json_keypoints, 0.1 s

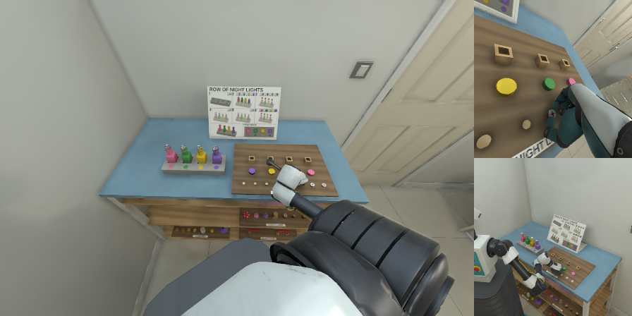R 267 -475 13, 0 0 -100, 21 -98 0, 7, tips 18 30 107, 18 62 108, 6 44 74, -10 40 66, -21 39 59. Base. Head -32 49. Camera 56 -46 680, 56 -34 -76, -52 -85 0
{"arm": {"points": [267.9, -474.9, 132.7, 264.6, -461.6, 12.7, 270.2, -488.1, 12.7], "thumb": [17.7, 30.5, 106.6], "index": [18.1, 61.6, 108.4], "middle": [5.8, 43.5, 74.3], "ring": [-9.6, 40.3, 66.1], "little": [-21.4, 39.4, 59.1]}, "base": [0.0, 0.0, 0.000], "head": [-0.551, 0.854]}

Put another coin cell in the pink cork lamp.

{"arm": {"points": [267.8, -475.1, 132.1, 264.9, -463.7, 12.1, 269.7, -486.4, 12.1], "thumb": [17.7, 32.1, 105.1], "index": [18.1, 58.1, 106.3], "middle": [5.8, 43.5, 71.3], "ring": [-9.6, 40.3, 63.1], "little": [-21.4, 39.4, 56.1]}}
